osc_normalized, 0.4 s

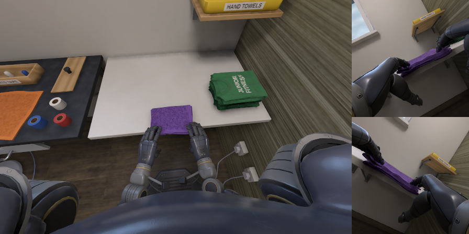R 311 -97 785, 73 13 -67, 68 2 74, 96, tips 15 -12 123, 21 98 126, 4 105 125, -13 107 121, -28 104 103. L 308 49 784, 69 -31 -66, -67 8 -74, 96, tips 15 12 123, 21 -106 124, 4 -106 125, -13 -107 122, -28 -104 102. Base. Head -6 60. Camera 96 -7 1355, 50 -5 -87, -11 -99 0

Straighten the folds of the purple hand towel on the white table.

[-0.013, 0.005, 0.003, -0.003, -0.020, 0.011, -1.00, 0.000, 0.000, 0.000, 0.000, 0.000, 0.000, 0.007, 0.007, 0.000, 0.000, 0.000, 0.000, 0.000, 0.000, 0.000, -0.010, 0.000, -0.006, -0.002, -0.014, 0.003, -1.00, 0.000, 0.000, 0.000, 0.000, 0.000, 0.000, -0.008, 0.002, -0.002, 0.007, -0.002, 0.004, 0.000, 0.000, 0.000, 0.000, 0.000, 0.000, 0.000, 0.000]
